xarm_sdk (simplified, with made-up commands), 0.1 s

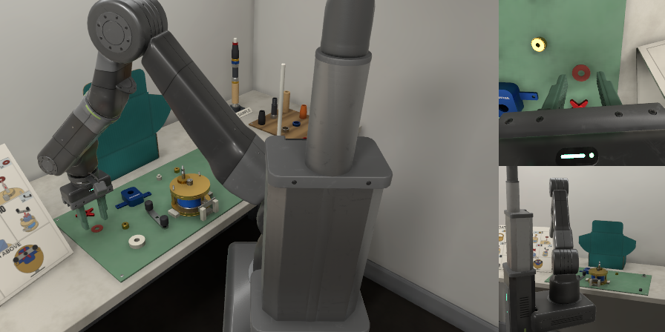R 259 481 33, 0 0 -100, -76 65 0, 43. Base. Camera -548 95 703, 85 -1 -53, 0 -100 2
arm.set_servo_cartesian([259.2, 481.4, 32.6, -179.9, 0.2, -130.9])
arm.set_gripper_position(329)
base.move(0.0, 0.0, 0.0)

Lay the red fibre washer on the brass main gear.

arm.set_servo_cartesian([260.4, 480.8, 28.0, -179.9, 0.2, -130.9])
